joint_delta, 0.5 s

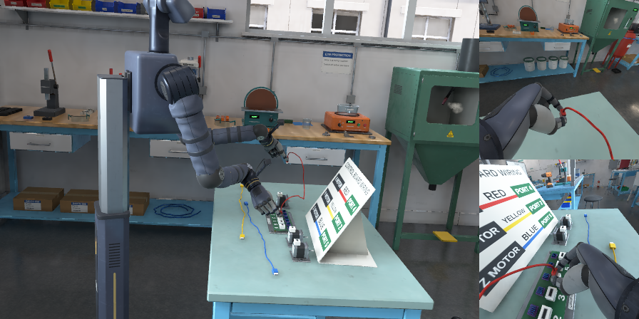R joints 20 -2 -49 68 -36 -106 168, 502 -136 45, 63 -26 -73, -37 -93 2, 2, tips 16 34 124, 16 58 125, 7 45 63, -10 43 56, -22 42 51. L joints 31 12 -25 75 -18 -65 110, 713 238 167, 62 -24 -75, -35 -94 1, 3, tips 14 -34 124, 15 -60 126, 7 -45 63, -11 -43 56, -22 -42 51. Torso joints 889. Base. Camera -301 -1654 679, 37 90 -24, 93 -37 6

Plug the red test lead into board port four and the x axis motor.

R520502471460528504517498t505538480i508464479m500500500r500500500l500500500 L504498499492499502500497t502490497i501510497m500500500r501500500l501501500 B500500500
